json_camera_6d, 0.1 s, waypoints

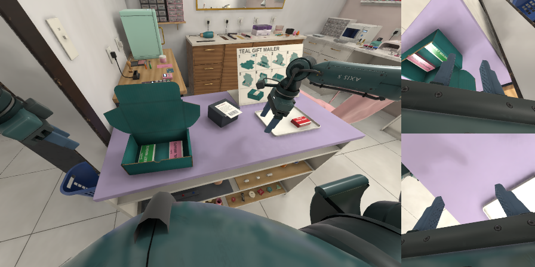R 264 -49 542, -14 68 72, 16 -70 69, 90. L -359 17 360, 10 47 88, -82 -46 34, 44. Base. Head -14 46. Camera 458, 0 -70 -72
{"right": {"position": [0.264, -0.049, 0.542], "rotation": [-0.977, -0.214, 0.010, 0.161, -0.704, 0.691], "gripper": 0.090}, "left": {"position": [-0.359, 0.017, 0.360], "rotation": [-0.568, 0.753, -0.332, -0.816, -0.464, 0.344], "gripper": 0.044}, "base": [0.000, 0.000, 0.000], "head": [-0.251, 0.798]}

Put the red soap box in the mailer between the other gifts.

{"right": {"position": [0.370, -0.074, 0.578], "rotation": [-0.794, -0.519, 0.316, 0.598, -0.576, 0.557], "gripper": 0.090}, "left": {"position": [-0.359, 0.018, 0.360], "rotation": [-0.567, 0.754, -0.331, -0.818, -0.467, 0.336], "gripper": 0.044}, "base": [0.001, 0.000, 0.000], "head": [-0.247, 0.798]}
